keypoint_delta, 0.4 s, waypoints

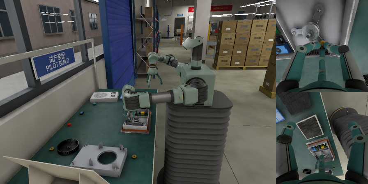R 116 501 1483, -1 100 0, 53 0 -85, 142, tips 0 -82 147, 71 41 146, -71 41 146. L -82 671 1143, 1 100 0, 30 0 -95, 10, tips 0 13 147, 12 -6 146, -12 -6 146. Base. Camera 1545, -1 36 93, 100 3 0

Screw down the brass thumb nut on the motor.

R500500500t500500500i500500500m500500500 L500504500469500499531500496t500500499i500500500m500499501 B500500500
